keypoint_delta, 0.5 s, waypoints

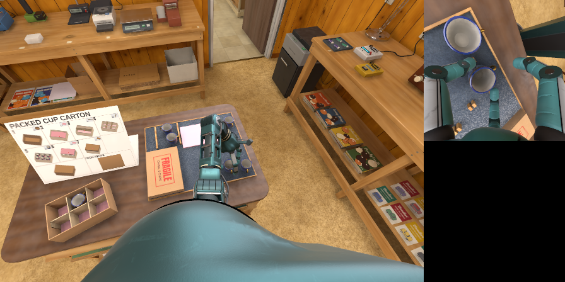R 85 752 361, 16 85 -50, -70 -26 -67, 72, tips 0 -44 152, 39 22 152, -38 22 153. Base. Camera 824, 0 83 55, 100 0 0

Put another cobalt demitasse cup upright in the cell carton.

R500500500493498493507503506t500509500i500500500m506496500 B500500500
